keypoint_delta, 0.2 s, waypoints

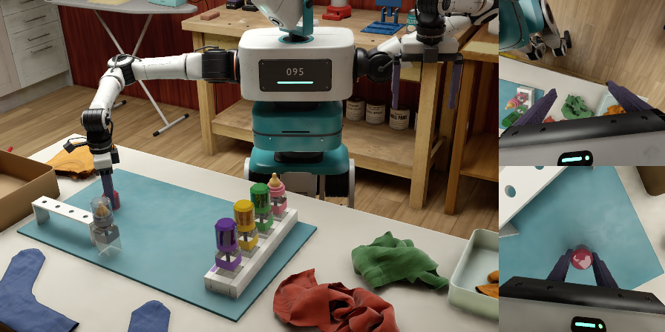R -453 882 1450, 0 100 0, -25 0 97, 49. L 416 586 1372, 0 100 0, 99 0 -12, 128. Base. Camera 916, -2 48 88, 100 5 0

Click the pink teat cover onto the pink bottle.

R501494500499500505500500496 B500500500
